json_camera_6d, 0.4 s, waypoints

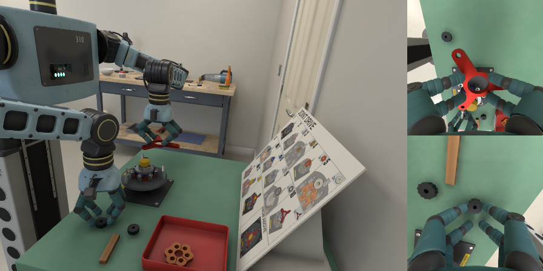R -238 188 553, -9 94 34, -98 -1 -21, 21, tips 19 -19 131, 19 18 131, -19 14 130, -19 -11 130. L -143 28 734, -9 93 35, 98 14 -14, 31, tips 19 26 111, 19 -22 109, -19 -22 109, -19 25 110. Base. Camera 403, 9 -94 -34
{"right": {"position": [-0.238, 0.188, 0.553], "rotation": [0.187, 0.354, -0.916, -0.979, -0.014, -0.205], "gripper": 0.021, "thumb": [0.019, -0.019, 0.131], "index": [0.019, 0.018, 0.131], "middle": [-0.019, 0.014, 0.130], "ring": [-0.019, -0.011, 0.130]}, "left": {"position": [-0.143, 0.028, 0.734], "rotation": [0.182, -0.329, 0.927, 0.979, 0.144, -0.141], "gripper": 0.031, "thumb": [0.019, 0.026, 0.111], "index": [0.019, -0.022, 0.109], "middle": [-0.019, -0.022, 0.109], "ring": [-0.019, 0.025, 0.110]}, "base": [0.000, 0.000, 0.000]}

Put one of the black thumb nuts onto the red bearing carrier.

{"right": {"position": [-0.238, 0.188, 0.552], "rotation": [0.187, 0.355, -0.916, -0.979, -0.013, -0.205], "gripper": 0.005, "thumb": [0.019, -0.009, 0.128], "index": [0.019, 0.003, 0.126], "middle": [-0.019, 0.005, 0.127], "ring": [-0.019, -0.002, 0.126]}, "left": {"position": [-0.169, 0.060, 0.660], "rotation": [0.183, -0.326, 0.928, 0.979, 0.145, -0.142], "gripper": 0.016, "thumb": [0.019, 0.021, 0.108], "index": [0.019, -0.015, 0.105], "middle": [-0.019, -0.015, 0.105], "ring": [-0.019, 0.018, 0.107]}, "base": [0.000, 0.000, 0.000]}
